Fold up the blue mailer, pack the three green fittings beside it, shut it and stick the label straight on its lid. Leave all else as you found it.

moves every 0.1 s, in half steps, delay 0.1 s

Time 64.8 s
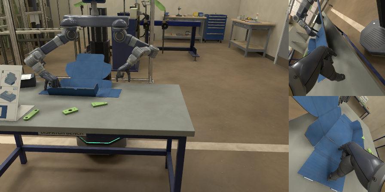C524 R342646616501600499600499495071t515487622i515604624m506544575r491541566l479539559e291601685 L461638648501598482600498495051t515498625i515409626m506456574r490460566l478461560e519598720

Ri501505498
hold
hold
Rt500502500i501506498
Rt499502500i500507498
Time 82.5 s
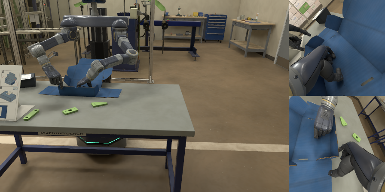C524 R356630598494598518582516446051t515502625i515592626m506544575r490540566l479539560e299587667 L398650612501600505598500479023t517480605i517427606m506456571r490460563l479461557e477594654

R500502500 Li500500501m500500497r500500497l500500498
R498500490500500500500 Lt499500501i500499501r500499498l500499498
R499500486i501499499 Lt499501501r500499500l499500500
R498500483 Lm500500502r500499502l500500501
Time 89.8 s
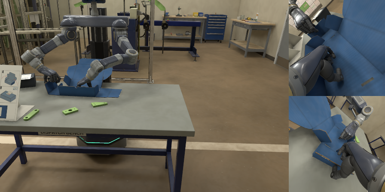C524 R343636616508600503599492493026t516516607i517570607m506544574r490540566l478539560e290600685 L398650612502600505598500479024t518480606i517426606m506456573r490459565l478460558e476594654

R503502495506500510500i500495500
R503502495506500510500i500495500
R502502496506500510500i500495500
R502502496503498511500i501495500
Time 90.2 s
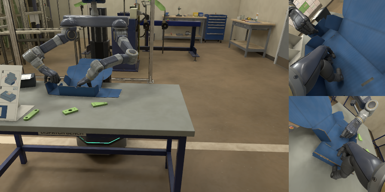C524 R343636616501600507600500493023t516516607i518564608m506544574r490540566l478539560e291597681 L398650612502600505598500479024t518480606i517426606m506456573r490459565l478460558e476594654

R503500495503498511500i501495500
R503500495506500510500i501495500
R502502496504500509500i500495500
R501502498502500505500i500495500
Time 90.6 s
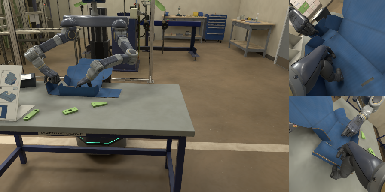C524 R343636615493599510599508493020t516516607i519558608m506544574r490540566l478539560e292594678 L398650612502600505598500479024t518480606i517426606m506456573r490459565l478460558e476594654

R501502498501500503500i500495500
Rt500501500i500500499
R500500500t500505499i500498498m500500499r500500499l501500499
R500500500t500508499i501496497m500500497r500500497l501500497
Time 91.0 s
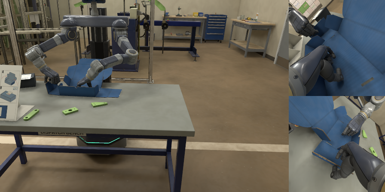C524 R343637615490599511599511494017t516516607i519553608m506544574r490540566l478539560e292593677 L398650612502600505598500479024t518480606i517426606m506456573r490459565l478460558e476594654

R503498499t500509498i501493496
R510482498502498510500i501495497m500500497r500500497l501500497
R521464500501498519500t501508498i501493498m500500497r500500497l501500498
R529458497502498522500t501507498i501494499m500500497r500500497l500500498
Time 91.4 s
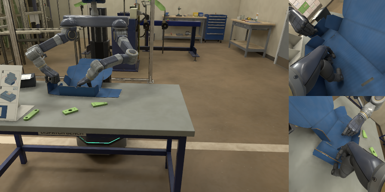C524 R344635615487599511599513494006t516525606i520548604m506544571r490540563l479539557e293592675 L398650612502600505598499479024t518480606i517426606m506456573r490459565l478460558e476594654

R531458496501498519500t501508498i501493498m500500497r500500497l500500498
R534462495501498519500t501507498m500500497r500500497l500500498e520456463
R539466496501498519500t501507497i501494496m500500497l500501498e526454459
R545472497501498519500t501507496i502493494m500500497r500501498l500501498
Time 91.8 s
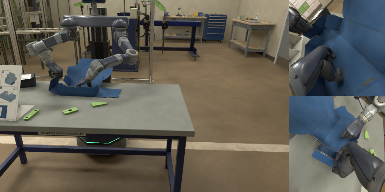C524 R350626615472595512596528496000t517531607i520545606m507544567r490540559l479540554e296583668 L398650612502600505598500479024t518480606i517426606m506456573r490459565l478460558e476594654

R545480497502498517500r500501498l500501498
R533486497502498510500m500501498
R514492499500500500500
R487498500499502486500t500504495m500501499r499501499l500501499
